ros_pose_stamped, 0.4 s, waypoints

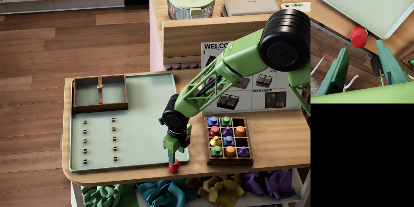R 748 157 78, -1 0 -100, -6 -100 0, 50. Base. Camera 253 1066 1436, 38 -58 -72, -84 -54 0
pose: {position: {x: 0.7480, y: 0.1570, z: 0.0783}, orientation: {x: 0.999, y: -0.031, z: -0.003, w: 0.002}}
gripper: {position: 0.0504}
base: {forward: 0.0000, left: 0.0000, turn_left: 0.000}

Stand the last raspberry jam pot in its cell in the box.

pose: {position: {x: 0.7533, y: 0.1617, z: 0.0652}, orientation: {x: 1.000, y: -0.029, z: -0.001, w: 0.000}}
